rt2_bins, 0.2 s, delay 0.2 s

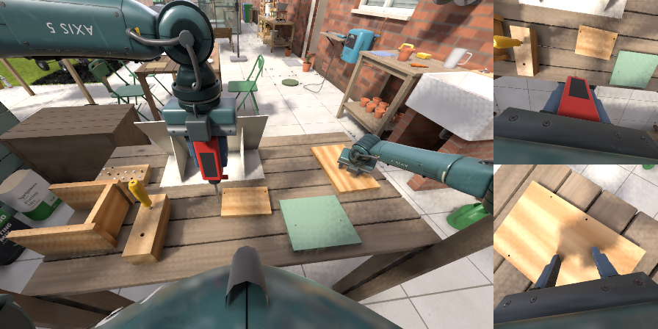R 621 -420 33, 40 -27 -88, -56 -83 0, 59. L 376 75 307, -1 -1 -100, 0 -100 1, 42. Base. Head 0 44. Camera 109 3 552, 72 0 -69, 0 -100 0

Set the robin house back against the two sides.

0 106 125 127 127 128 127 117 128 128 128 128 128 128 181 128 128 128 128 128
